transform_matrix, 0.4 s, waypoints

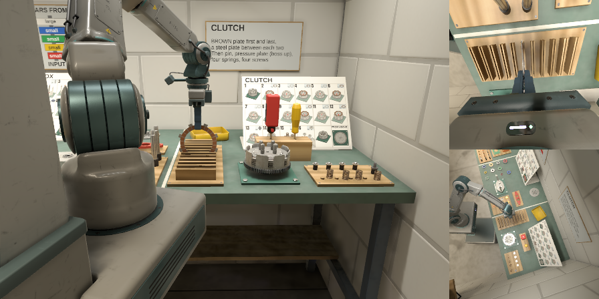R 576 46 914, 0 0 -100, 95 31 0, 2. Base. Camera -351 -319 1155, 91 27 -31, 29 -96 1
matrix: -0.308 0.951 -0.004 0.576 0.951 0.308 0.004 0.046 0.005 -0.003 -1.000 0.914; gripper: 0.002
base: 0.000 0.000 0.000

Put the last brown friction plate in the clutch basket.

matrix: -0.321 0.945 0.058 0.573 0.947 0.319 0.041 0.033 0.021 0.068 -0.997 0.980; gripper: 0.000
